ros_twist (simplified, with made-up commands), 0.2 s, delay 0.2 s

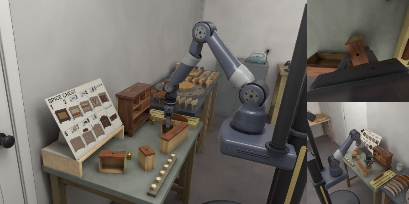R 478 -83 82, 0 0 -100, 20 -98 0, 47. Base. Camera 103 1152 685, 34 -88 -35, -92 -38 5

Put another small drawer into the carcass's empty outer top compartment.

twist: {linear: {x: 0.005, y: 0.001, z: 0.055}, angular: {x: 0.01, y: -0.03, z: -0.04}}
gripper: {position: 0.035}
cmd_vel: {linear: {x: 0.000, y: 0.000}, angular: {z: 0.00}}
